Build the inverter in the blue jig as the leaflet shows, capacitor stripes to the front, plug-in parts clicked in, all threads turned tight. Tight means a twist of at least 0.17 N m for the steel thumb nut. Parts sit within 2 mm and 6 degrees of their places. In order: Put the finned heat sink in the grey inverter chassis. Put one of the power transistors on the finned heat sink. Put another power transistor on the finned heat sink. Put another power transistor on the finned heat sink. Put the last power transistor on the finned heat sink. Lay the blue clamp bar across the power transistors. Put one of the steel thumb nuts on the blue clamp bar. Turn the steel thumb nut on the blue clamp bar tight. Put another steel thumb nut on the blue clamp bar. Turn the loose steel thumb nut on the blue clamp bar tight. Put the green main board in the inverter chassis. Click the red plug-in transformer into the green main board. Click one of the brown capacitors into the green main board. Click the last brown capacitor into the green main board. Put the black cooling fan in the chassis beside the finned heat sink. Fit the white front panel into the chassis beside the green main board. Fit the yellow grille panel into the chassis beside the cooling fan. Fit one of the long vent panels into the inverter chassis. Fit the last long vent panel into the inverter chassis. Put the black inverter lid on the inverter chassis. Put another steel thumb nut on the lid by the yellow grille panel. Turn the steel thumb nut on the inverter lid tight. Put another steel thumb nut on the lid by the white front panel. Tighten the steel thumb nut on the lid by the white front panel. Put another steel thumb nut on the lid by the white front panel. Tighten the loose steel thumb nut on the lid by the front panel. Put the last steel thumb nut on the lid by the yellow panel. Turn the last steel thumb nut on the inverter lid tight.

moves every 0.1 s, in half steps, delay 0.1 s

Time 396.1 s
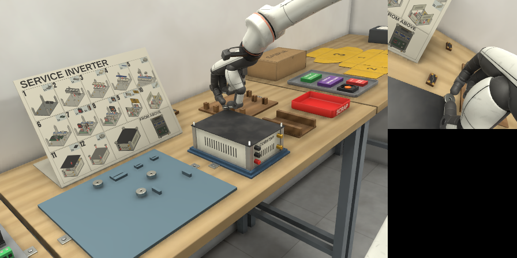C525 R521609514498600502448497585005t525546655i526584657m509562598r486557587l470557578e605507413

R501498498500536500500m500500496r500501496l500501497
R503500497499538498500t504527486i504476486m500500496r499501496l500501497
R502500499499548498500t503518492i503485493m500500496r499501496l500501497
R501498498502558499500t500493504i498506505m500500499r499500500l500499500
R501496498502542499500t500498504i499502505m500500513r500499512l501497510
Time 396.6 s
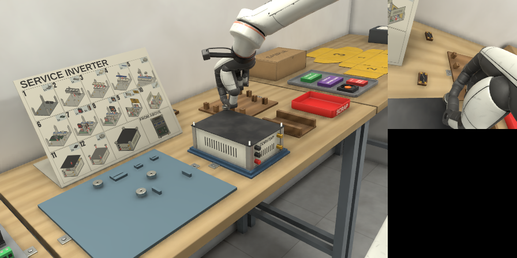C525 R521609513499600502484498599000t524557652i527572652m509562592r486558582l469558574e602507413

R500496500t500501503l501497511
R502500501t500504501
R502500499499500498500t500505500
Rt501509495i501492495m499500499r500500498l500501499
Rt503518490i504483490m500500495r500500496l501500496
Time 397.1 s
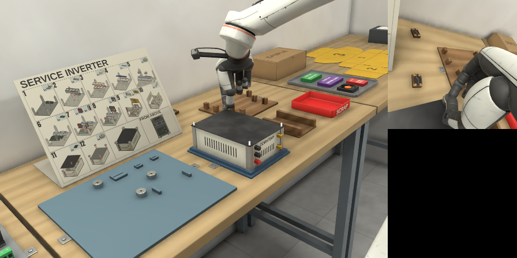C525 R521609513500600503497497600000t524557655i527575657m509562605r486557594l470555585e599508413

R502498499t504524485i505476484r500500496
Rm500500495r500500496l501501496
Rm500500496r500500496l501501496
Rm500500496r500501496
Rm500500496r500501496l500501497
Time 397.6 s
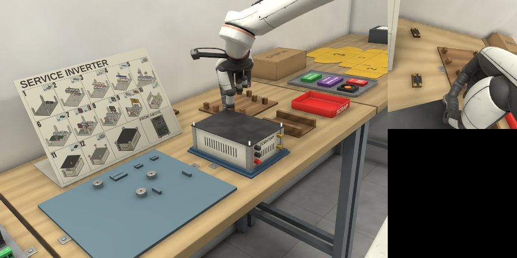C525 R521609513500600503497497600000t524558654i527572655m509562598r486557587l470556579e599509413

Rt504522486i504480486
Rt502510492i502492493m500500501r500500501l501500501
Rt500492498i499510499m500500503r500501505l500499502
Rt500482502i498521502m500497507r500499505l501497505
Rt500481504i497520503m499500508
